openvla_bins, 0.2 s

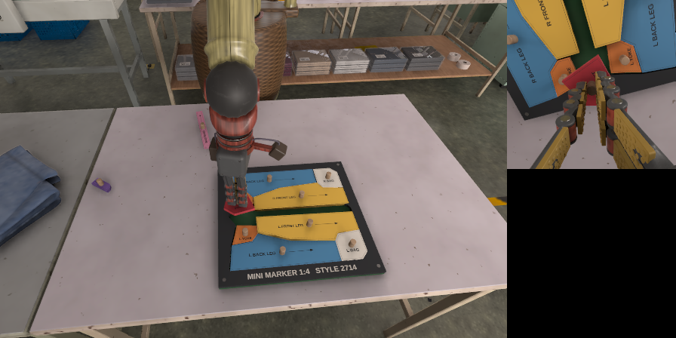R -35 61 617, -1 65 76, -15 75 -64, 11. Base. Camera 1401, 1 -65 -76

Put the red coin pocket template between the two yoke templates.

133 134 134 128 151 154 0 128 128 128
